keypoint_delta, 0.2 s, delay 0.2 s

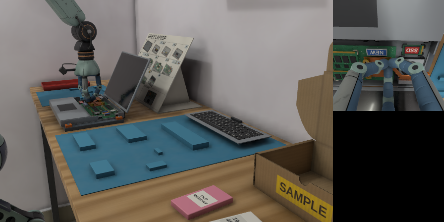R -303 305 1233, 0 100 0, 6 0 100, 0, tips 0 -8 145, 7 3 145, -7 3 145. Base. Camera 345, 0 28 96, 100 2 0

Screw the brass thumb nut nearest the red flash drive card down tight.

R501503501484500509516500490t500511493i483491488m516492489 B500500500
